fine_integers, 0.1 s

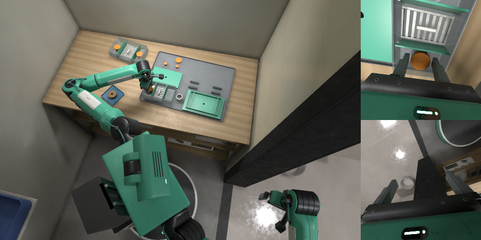R 433 -334 1092, 0 0 -100, -53 85 0, 110. L 302 544 846, 1 0 -100, -74 -67 -1, 51. Base. Camera 111 -166 2014, 19 34 -92, 85 -52 -1
43348,-33443,109216,8711,-30142,-6,11000,30207,54371,84634,-28729,12667,-136,5089,0,0,0

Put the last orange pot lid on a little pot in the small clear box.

43362,-33455,109220,8712,-30145,-15,11000,30142,54417,85567,-28738,12650,-117,5789,-10,2,-1
